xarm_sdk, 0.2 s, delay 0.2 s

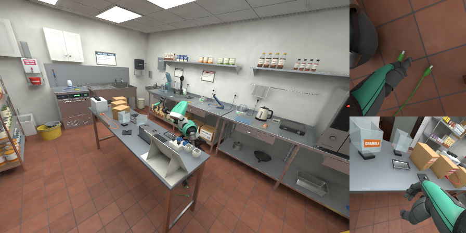R 468 -300 994, 3 14 -99, 98 -18 0, 31, tips 15 24 124, 24 70 125, 6 70 125, -10 40 66, -21 39 60. L 239 403 110, 54 55 -64, 51 39 77, 0, tips 64 -96 80, 23 -80 105, 5 -84 111, -14 -79 105, -32 -69 92. Base. Camera 985 1456 1679, -40 -83 -38, -91 39 9
right.set_servo_cartesian([468.1, -299.5, 994.5, 180.0, -8.3, 79.8])
right.set_gripper_position(276)
right.move_thumb(14.6, 23.7, 124.4)
right.move_index(23.9, 69.9, 125.3)
right.move_middle(6.1, 69.9, 125.4)
right.move_ring(-9.6, 40.5, 65.7)
right.move_little(-21.3, 38.9, 59.7)
left.set_servo_cartesian([238.7, 403.4, 109.7, 129.9, -3.8, 132.2])
left.set_gripper_position(0)
left.move_thumb(64.1, -95.9, 80.0)
left.move_index(23.5, -80.2, 104.8)
left.move_middle(4.7, -84.1, 110.8)
left.move_ring(-13.6, -78.8, 105.4)
left.move_little(-31.9, -68.6, 91.6)
base.move(0.0, 0.0, 0.0)

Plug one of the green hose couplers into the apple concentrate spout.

right.set_servo_cartesian([468.0, -299.6, 994.5, 180.0, -8.3, 79.8])
right.set_gripper_position(277)
right.move_index(24.0, 69.4, 125.3)
right.move_middle(6.1, 70.1, 125.5)
right.move_little(-21.1, 38.9, 59.8)
left.set_servo_cartesian([250.4, 401.2, 112.4, 129.4, -7.8, 114.9])
left.move_thumb(63.9, -96.0, 79.7)
left.move_index(23.5, -80.1, 104.8)
left.move_middle(4.7, -84.1, 110.7)
left.move_ring(-13.6, -78.6, 105.3)
left.move_little(-32.0, -68.5, 91.6)
base.move(-0.1, 0.1, 0.0)
